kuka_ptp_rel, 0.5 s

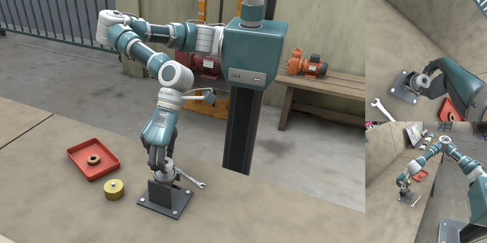R joints 111 42 -108 110 -114 69 -103, 573 -95 144, 0 0 -100, 100 -5 0, 36, tips 15 21 124, 24 72 125, 6 71 125, -10 42 56, -22 42 51. Torso joints 576. Camera 1126 169 686, -77 -30 -56, -37 93 1

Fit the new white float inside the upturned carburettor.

PTP_REL {A1 -0.30, A2 -0.26, A3 -1.52, A4 0.19, A5 -1.15, A6 -1.22, A7 1.19}
GRIP(20.9)
